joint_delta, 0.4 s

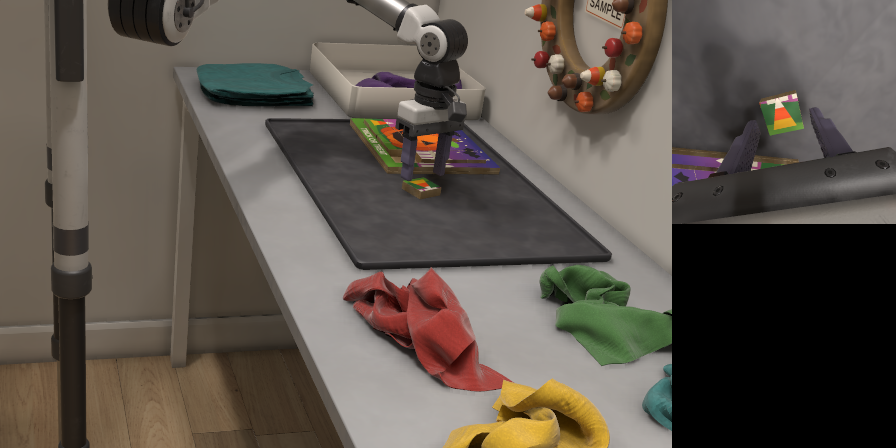R joints -53 100 103 111 85 75 15, 706 -4 48, 1 0 -100, -95 -32 -1, 60. Torso joints 588. Base. Camera 53 -1532 663, 29 87 -41, 96 -27 11

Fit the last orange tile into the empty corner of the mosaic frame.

R505490511489505495504500 B500500500
